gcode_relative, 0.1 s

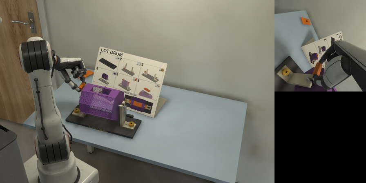R 495 263 184, 17 -50 -85, 96 30 1, 27, tips 21 34 176, 21 101 178, 9 64 89, -14 61 80, -31 59 73. Base. Camera -487 -734 1116, 68 45 -58, 56 -83 1

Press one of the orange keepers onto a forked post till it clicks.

G91 G1 X-6.4 Y-7.1 Z0.5 A-0.1 B0.2 C-0.5 S12.0
